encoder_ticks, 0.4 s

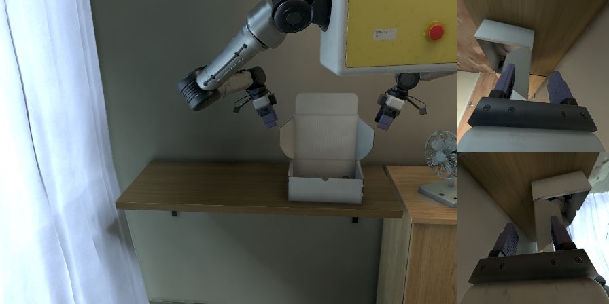R joints 58 49 -98 117 57 -50 -4, 386 -143 233, 8 38 -92, -98 21 0, 60. L joints 31 44 -47 97 72 -80 -66, 466 235 234, -8 -38 -92, 98 -19 0, 60. Torso joints 591. Base. Camera -1088 414 683, 94 -1 -34, -2 -100 -4
2711,2607,938,3381,2702,1478,2007,60,2403,2550,1511,3151,2871,1140,1300,60,591,0,0,2048

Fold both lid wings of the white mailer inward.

2630,2569,963,3336,2654,1631,1993,60,2338,2516,1534,3133,2951,1210,1238,60,591,0,0,2048
